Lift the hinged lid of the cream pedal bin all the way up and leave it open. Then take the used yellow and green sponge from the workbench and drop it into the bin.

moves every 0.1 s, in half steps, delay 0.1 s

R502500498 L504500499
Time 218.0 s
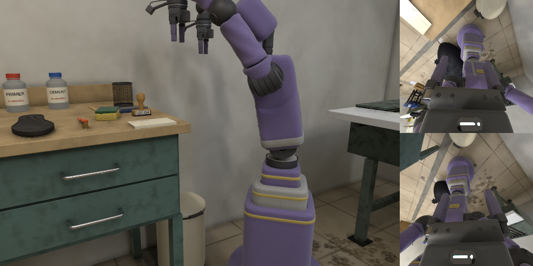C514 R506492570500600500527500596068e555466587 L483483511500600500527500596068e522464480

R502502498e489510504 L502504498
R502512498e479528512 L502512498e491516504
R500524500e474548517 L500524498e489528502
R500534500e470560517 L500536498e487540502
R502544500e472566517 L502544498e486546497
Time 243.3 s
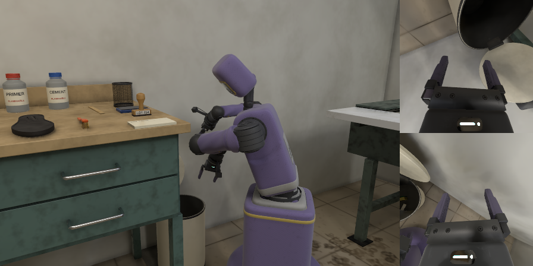C514 R502591627455564562530445578068e575561620 L509642580468592522405471486068e502579521

done
